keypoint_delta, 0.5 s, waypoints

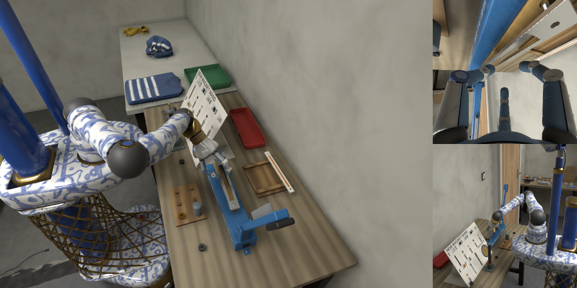R 10 743 624, 56 73 -39, 82 -44 36, 54, tips 0 -28 147, 33 17 147, -34 19 148. Base. Camera 1642, -2 69 72, 100 2 0

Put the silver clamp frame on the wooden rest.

R555472459402537584413581567i499500500m500500500 B500500500
